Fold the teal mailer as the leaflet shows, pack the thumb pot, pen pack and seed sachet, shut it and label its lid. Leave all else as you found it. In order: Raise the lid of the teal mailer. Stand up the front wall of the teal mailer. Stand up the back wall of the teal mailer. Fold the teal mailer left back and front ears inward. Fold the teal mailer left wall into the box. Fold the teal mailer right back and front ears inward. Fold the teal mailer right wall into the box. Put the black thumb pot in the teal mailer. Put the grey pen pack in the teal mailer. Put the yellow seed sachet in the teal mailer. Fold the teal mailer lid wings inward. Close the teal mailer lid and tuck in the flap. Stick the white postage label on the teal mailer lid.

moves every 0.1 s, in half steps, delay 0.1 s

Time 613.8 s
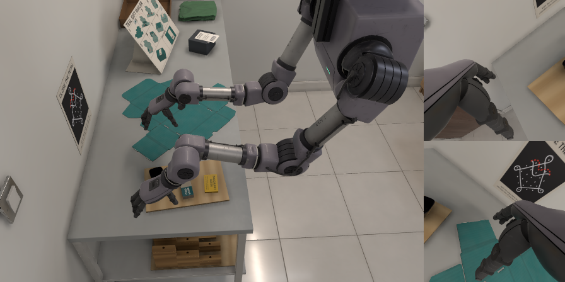C546 R448746512500600500400500496096t515488623i526605624m505606625r484606622l460602603e552700509 L454736414500600500600500505096t515512623i526395624m505394625r484394622l460398603e556701429

hold
R500496500 L500496500
R500484500e500486500 L500486500e500486500
R500476500e500474500 L500476500e500474500
R498480499e500476500 L500480500e500476500
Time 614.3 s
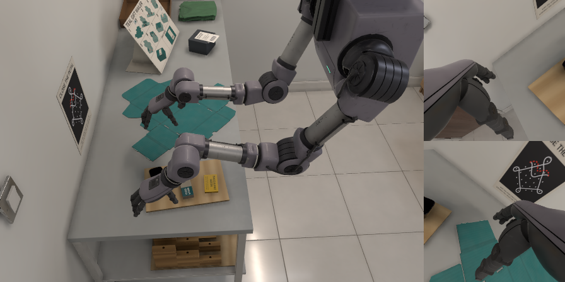C546 R448743512500600500400500496096t515488623i526605624m505606625r484606622l460602603e552699509 L454734414500600500600500504096t515512623i526395624m505394625r484394622l460398603e556700429

R500496500
hold
hold
hold
hold
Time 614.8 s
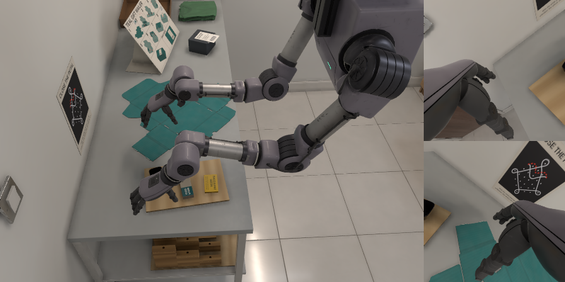C546 R448742512500600500400500496096t515488623i526605624m505606625r484606622l460602603e552696509 L454732414500600500600500504096t515512623i526395624m505394625r484394622l460398603e556697429

R506492552 L507492451
R516486599 L519488403
R541490600499494502500 L544494404502506501500
R569498576499490504500 L571504431502510504500
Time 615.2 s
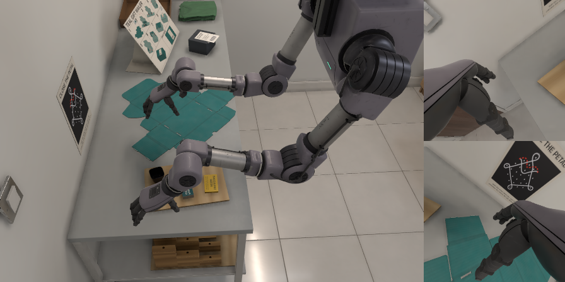C546 R450740525500600500400500495096t515488623i526605624m505606625r484606622l460602603e553698517 L457730401500600500600500504096t515512623i526395624m505394625r484394622l460398603e558699420

R598506554498484506500 L599518460500516506500
R612508537498480506500 L612524482501520508500
R620510531499478507500 L621526490502520507500
R622510526498480509500 L621526492502520507500
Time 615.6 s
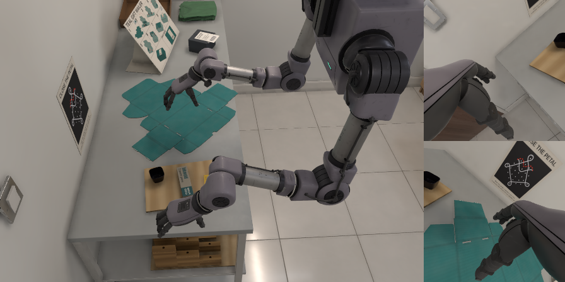C546 R471740536495600499402495482096t515488623i526605624m505606625r484606622l460602603e573704532 L479734394494600501599506491096t515512623i526395624m505394625r484394622l460398603e579704405

R621506515496480507500 L617522504502520507500
R622504504498480506500 L616520517504520508500
R624504495498480506500 L618518524504520508500
R624504492496480507500 L618516524502520507500
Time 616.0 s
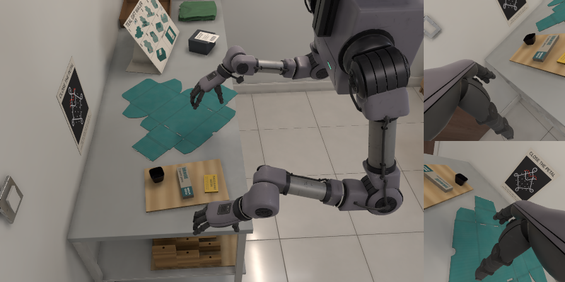C546 R497742539489599496406489467096t515488623i526605624m505606625r484606622l460602603e602702547 L505739396488599503596512476096t515512623i526395624m505394625r484394622l460398603e610700395

R623502494496480507500 L616516527502520507500
R614502494498482506500 L609516526502518507500
R572500495497488503500 L568510515502512504500
R520500498 L519504503
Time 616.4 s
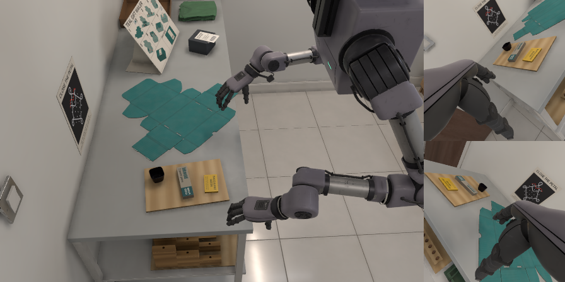C546 R523742538485599493412484455096t515488623i526605624m505606625r484606622l460602603e628688559 L529742402484599506591517463096t515512623i526395624m505394625r484394622l460398603e636687390

hold
hold
R503502500500500500500
hold
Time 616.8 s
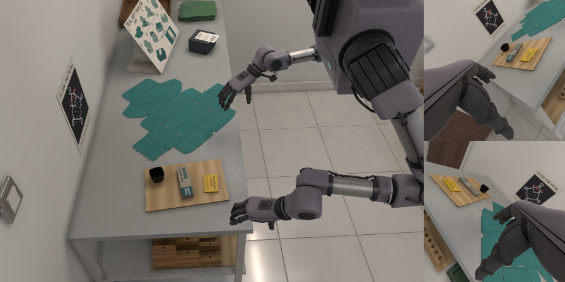C546 R523742537485599492413483454096t515488623i526605624m505606625r484606622l460602603e630685561 L529742402484598506591518462096t515512623i526395624m505394625r484394622l460398603e638686389

B502500498
B508498491
B518496482
B527494473
